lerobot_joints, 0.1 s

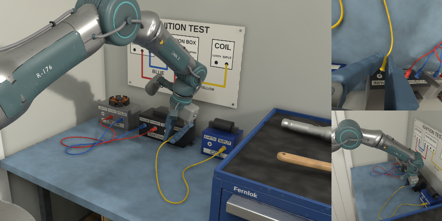R joints 0 61 63 19 58 -14, 736 65 850, -2 27 -96, -6 96 27, 9. Torso joints 182. Base. Camera -113 -529 1351, 76 54 -36, 59 -81 3
{"j1.pos": 0.2, "j2.pos": 61.1, "j3.pos": 63.0, "j4.pos": 18.7, "j5.pos": 58.2, "j6.pos": -13.9, "grip.pos": 10, "t1.pos": 181.8, "forward.pos": 0.0, "left.pos": 0.0, "turn_left.pos": 0.0}

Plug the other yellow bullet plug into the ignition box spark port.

{"j1.pos": 0.2, "j2.pos": 61.9, "j3.pos": 61.3, "j4.pos": 18.5, "j5.pos": 59.1, "j6.pos": -13.5, "grip.pos": 7, "t1.pos": 181.8, "forward.pos": 0.2, "left.pos": 0.0, "turn_left.pos": 0.0}
